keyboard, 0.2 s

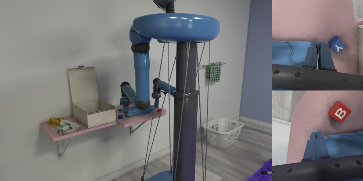R 186 515 1740, 0 100 0, -42 0 -91, 3. L -90 509 1529, 0 100 0, -99 0 -16, 11. Base. Camera 556, 0 21 98, 100 1 0

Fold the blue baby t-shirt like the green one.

R> r1 w1 z15 L> z8
